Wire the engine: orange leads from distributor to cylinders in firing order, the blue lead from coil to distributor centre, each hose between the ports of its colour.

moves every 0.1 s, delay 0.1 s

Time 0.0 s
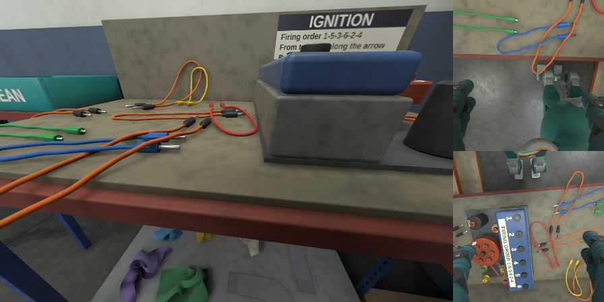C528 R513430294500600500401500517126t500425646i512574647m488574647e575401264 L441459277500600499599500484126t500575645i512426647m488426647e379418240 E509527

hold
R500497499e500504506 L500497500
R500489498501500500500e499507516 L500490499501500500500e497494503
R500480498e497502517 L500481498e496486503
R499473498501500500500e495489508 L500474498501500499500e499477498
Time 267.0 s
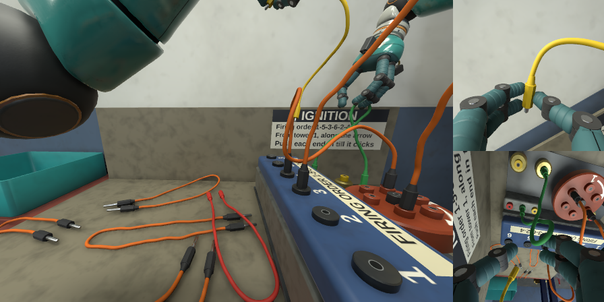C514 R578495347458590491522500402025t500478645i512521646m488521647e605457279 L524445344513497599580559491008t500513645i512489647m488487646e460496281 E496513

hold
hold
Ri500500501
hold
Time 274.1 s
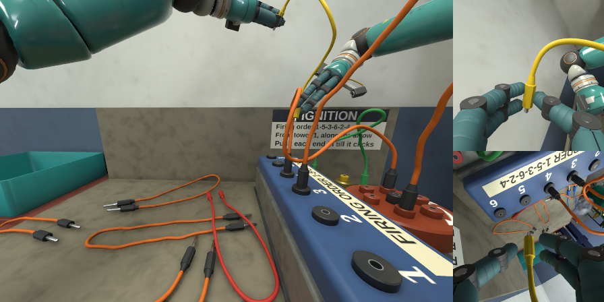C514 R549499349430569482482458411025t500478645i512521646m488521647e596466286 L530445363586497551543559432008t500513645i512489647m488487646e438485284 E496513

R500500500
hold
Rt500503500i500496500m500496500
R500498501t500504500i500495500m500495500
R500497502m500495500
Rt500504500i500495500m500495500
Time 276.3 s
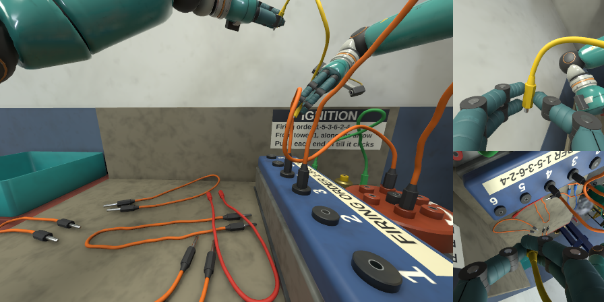C514 R548499350430569482482459411000t500491645i512499643m488510647e595465286 L530445363586497551543559432008t500513645i512489647m488487646e438485284 E496513

Rt500518490
Rt500519490m500481491
hold
hold
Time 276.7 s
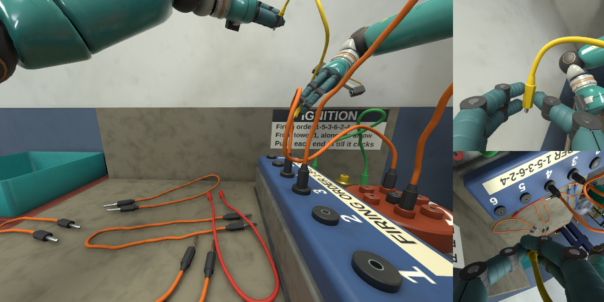C514 R548499350430569482482459411000t500491645i512499643m488510647e595465286 L530445363586497551543559432008t500513645i512489647m488487646e438485284 E496513

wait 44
Ri500493496
Rt500513493i500498498m500486493
Rt500501498i500509502m500498497
Rt500491501i500518504m500507499
Rt500489501i500520504m500508499
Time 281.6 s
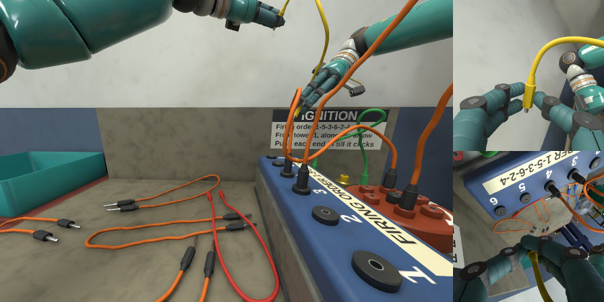C514 R548499350430569482482459411000t500491644i512500642m488511647e595465286 L530445363586497551543559432008t500513645i512489647m488487646e438485284 E496513

Rt500489502i500521505m500507500
Rt500495501i500518503m500502499
Ri500516502m500497498
Ri500514502m500494498
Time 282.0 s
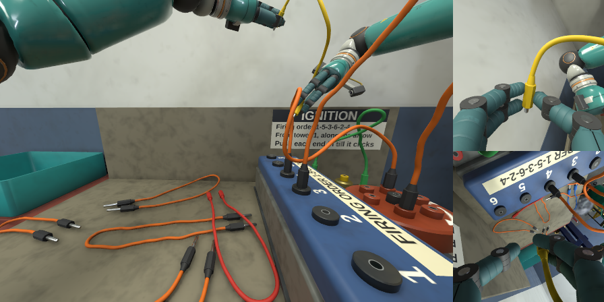C514 R548499350430569482482459411022t500481646i512514645m488525648e595465286 L530445363586497551543559432008t500513645i512489647m488487646e438485284 E496513

Rm500491498
Ri500510503m500489498 Li500510495
Rm500488498
Ri500508503m500487497
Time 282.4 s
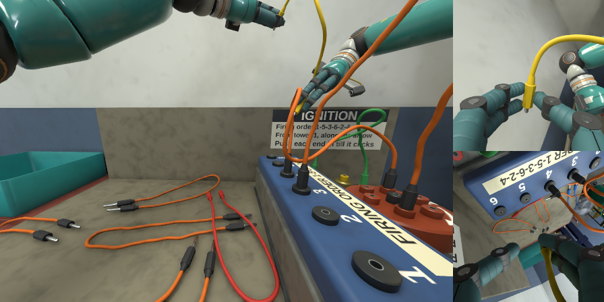C514 R548499350430569482482459411025t500481646i512520646m488524647e595465286 L530445363586497551543559432008t500513645i512489647m488487646e438485284 E496513

Rm500488497
Ri500506502m500488497
Ri500503501
Ri500496499m500499500
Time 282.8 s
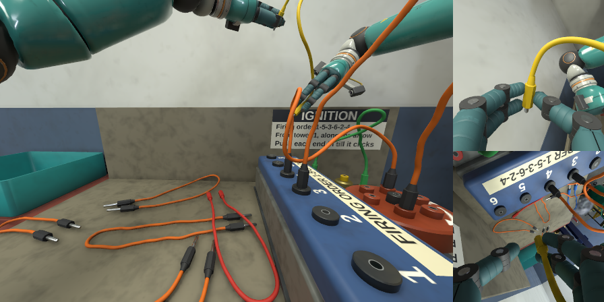C514 R548499350430569482482459411022t500481646i512526649m488514645e595465286 L530445363586497551543559432008t500513645i512489646m488487646e438485284 E496513

Ri500493498m500505501
Ri500492498m500506502
Rm500506502
hold
